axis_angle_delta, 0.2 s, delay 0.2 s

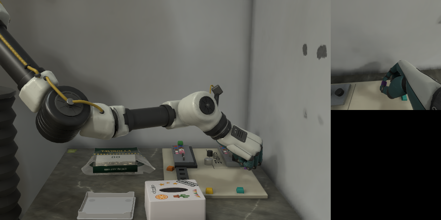R 535 -593 63, 49 20 -85, 37 -93 0, 4, tips 15 32 125, 16 58 126, 7 44 71, -10 40 63, -21 39 57. Camera -384 -1154 411, 72 67 -19, 68 -73 1

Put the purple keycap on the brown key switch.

position: 2.0 9.2 2.7; rotation: -0.01 0.01 1.00 7.0; gripper: 0.0; thumb: 0.0 0.4 -0.1; index: 0.1 -0.4 -0.1; middle: 0.0 0.0 0.0; ring: 0.0 0.0 0.0; little: 0.0 0.0 0.1
